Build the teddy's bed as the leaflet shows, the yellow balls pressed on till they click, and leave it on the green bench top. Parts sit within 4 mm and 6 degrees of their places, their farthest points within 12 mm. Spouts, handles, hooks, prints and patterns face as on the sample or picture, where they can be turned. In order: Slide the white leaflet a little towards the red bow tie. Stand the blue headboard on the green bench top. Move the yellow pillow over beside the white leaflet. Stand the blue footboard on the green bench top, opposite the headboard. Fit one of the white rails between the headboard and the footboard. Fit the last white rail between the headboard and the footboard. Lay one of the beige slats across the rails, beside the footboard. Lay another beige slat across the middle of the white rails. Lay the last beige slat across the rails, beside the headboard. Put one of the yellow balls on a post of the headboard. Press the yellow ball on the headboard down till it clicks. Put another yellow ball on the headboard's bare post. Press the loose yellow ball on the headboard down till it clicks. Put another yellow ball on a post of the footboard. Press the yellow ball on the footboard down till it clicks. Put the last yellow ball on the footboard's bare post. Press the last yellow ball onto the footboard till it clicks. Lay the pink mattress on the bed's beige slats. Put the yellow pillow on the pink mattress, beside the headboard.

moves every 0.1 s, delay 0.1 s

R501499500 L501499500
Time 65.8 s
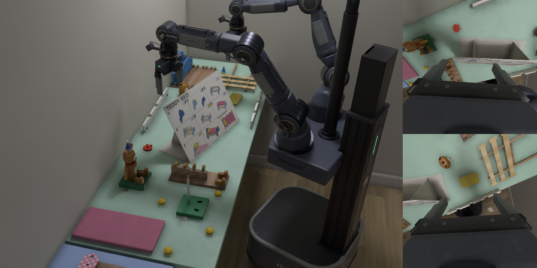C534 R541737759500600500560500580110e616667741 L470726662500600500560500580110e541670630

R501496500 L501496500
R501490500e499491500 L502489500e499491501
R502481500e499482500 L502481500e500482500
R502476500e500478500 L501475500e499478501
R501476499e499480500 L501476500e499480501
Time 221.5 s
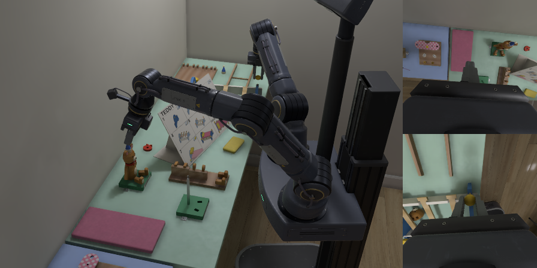C534 R570771765500600500599500485025e562681693 L443711548467594509525500597000e533661508

R501513498
R500512499
R500511499
R501507499
R501504499
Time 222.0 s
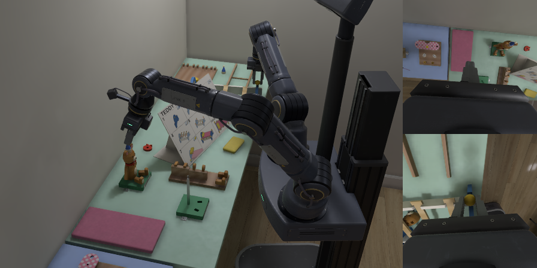C534 R570777764500600500599500485025e561684694 L443711548467594509525500597000e533661508

R501505500
hold
hold
R501501499
R501498499
R501497499
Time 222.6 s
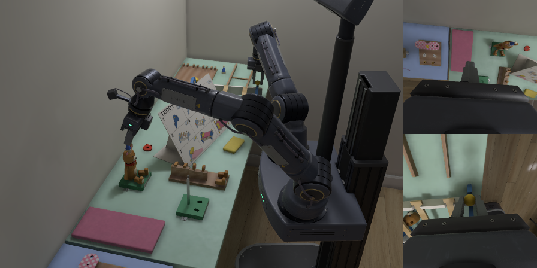C534 R570778764500600500599500485025e562684694 L443711548467594509525500597000e533661508

R501496499
R501498499
R501501499
R500503499
R500503499
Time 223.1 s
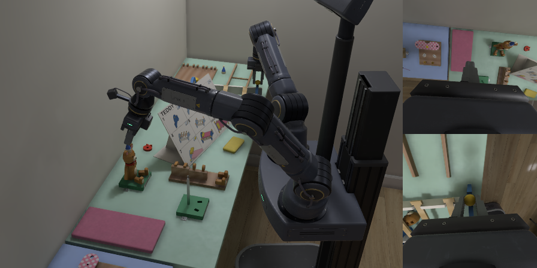C534 R570777764500600500599500485025e562684694 L443711548467594509525500597000e533661508

R501502499
R501501499
hold
hold
hold
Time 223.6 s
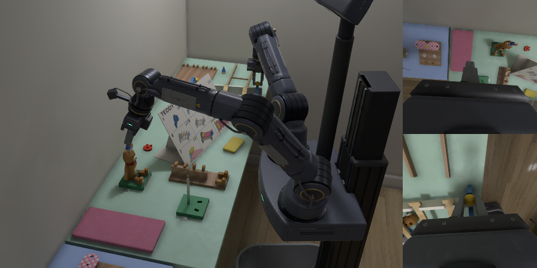C534 R570779764500600500599500485025e561684695 L443711548467594509525500597000e533661508

hold
hold
R501499498
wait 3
R501498499500500500514
hold
R501499499
hold
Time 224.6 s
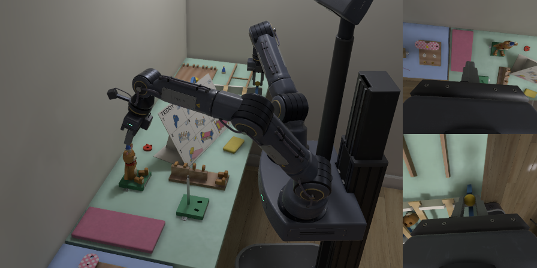C534 R570779764500600500599500485028e561684694 L443711548467594509525500597000e533661508

hold
hold
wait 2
R501493499
R501488499
R501485500
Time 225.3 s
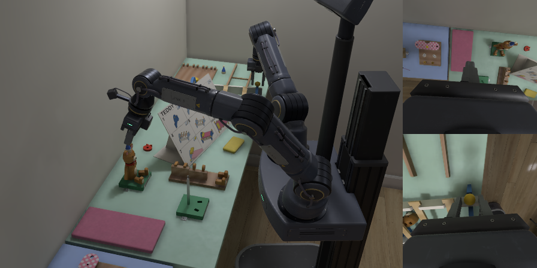C534 R570778764500600500599500485039e561684694 L443711548467594509525500597000e533661508

R501486500
R501491499
hold
hold
R501500499500500500461
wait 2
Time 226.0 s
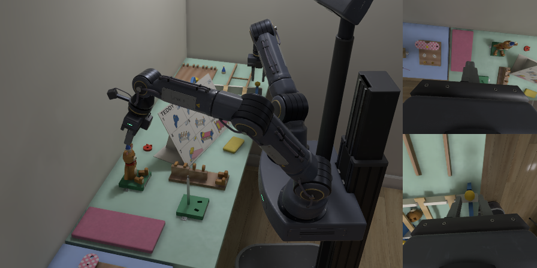C534 R570773764500600500599500485039e562681693 L443711548467594509525500597000e533661508

hold
hold
hold
hold
hold
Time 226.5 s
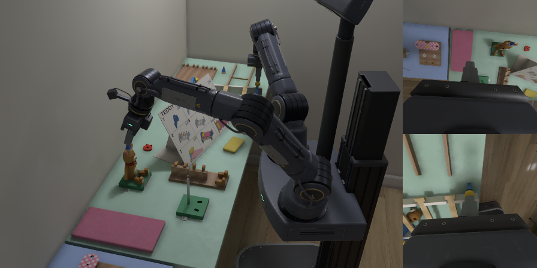C534 R570773764500600500599500485000e562681693 L443711548467594509525500597000e533661508

hold
R501503500
R501507500
R500510499
R500511499
R500516498
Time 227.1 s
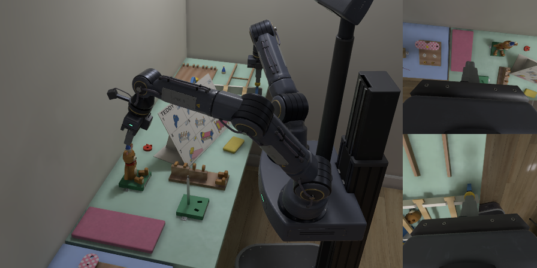C534 R570775764500600501599500485000e562682694 L443711548467594509525500597000e533661508

R500520499
R500521499
R500522498
hold
hold
R500515498 L499504499500500500500
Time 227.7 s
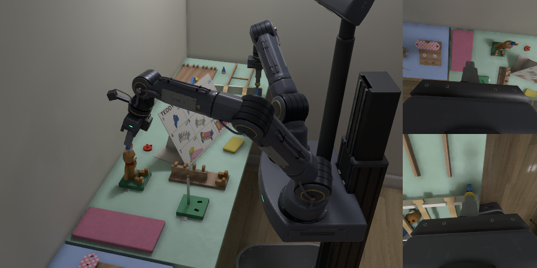C534 R570775764500600502599500485000e562683694 L443712547467594509525500597000e532661508

R500508498 L496512494501500500500
R500497498 L490524486502500500500
R499486496 L486534477502500500500
R495480488501498501500 L483544470503500499500
R491482478502496501500 L481550466504500499500
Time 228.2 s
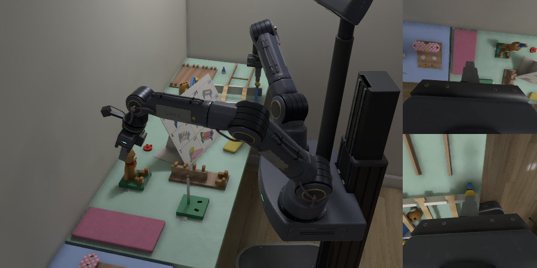C534 R570772763500600500599500485000e562681693 L438724540467594511525497597000e530664504

R484488467502494501500 L480553464504500499500
R480492460502492500500 L480552465504500500500
R478494455502491501500 L480551467504500500500
R476496452502490501500 L481550468503500500500
R474498448502489501500 L484549472503500500500
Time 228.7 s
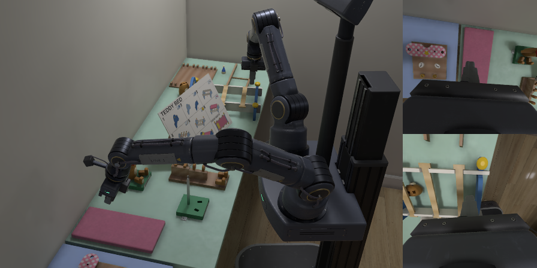C534 R559767743498600504600502499000e562665678 L426753522469593518525489596000e520678495

R473499446502489501500 L487543478503500500500
R472499444502489502500 L493533487
R472500443502489502500 L498520495
R472500443502489502500 L501509499
R471500444502489501500
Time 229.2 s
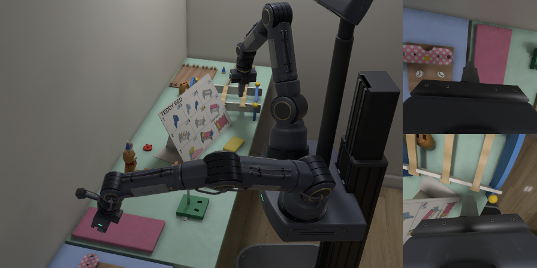C534 R544767714495599509598504520000e569652662 L421771514470593522526486596000e513693491

R471500445502489502500
R472500445501489502500
R471500443501488502500
R471500445502489502500
R471500445502489502500
